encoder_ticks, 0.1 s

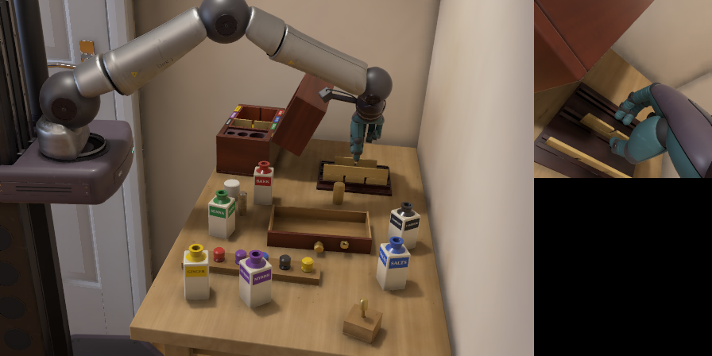R joints -4 61 8 54 34 60 -91, 680 197 74, -1 0 -100, 13 99 -1, 26, tips 15 27 124, 23 67 125, 6 67 126, -10 40 66, -22 39 60. Torso joints 664. Base. Camera 443 -1122 667, 1 89 -45, 100 0 3
2001,2744,2137,2659,2430,2727,1015,26,15,27,124,23,67,125,6,67,126,-10,40,66,-22,39,60,664,0,0,2048

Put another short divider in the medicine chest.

2006,2766,2145,2660,2434,2707,997,17,15,31,124,23,63,125,6,62,125,-10,40,66,-21,39,59,664,0,0,2048
